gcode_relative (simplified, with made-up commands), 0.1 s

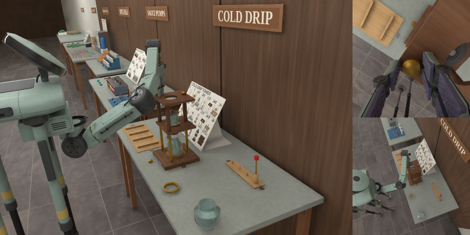R 687 175 392, 0 7 -100, 56 -83 -5, 34. Base. Camera 212 -1287 854, 34 86 -38, 92 -39 -7

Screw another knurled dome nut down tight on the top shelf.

G91 G1 X0.0 Y0.0 Z0.0 A-0.3 B-0.5 C10.4 S33.6
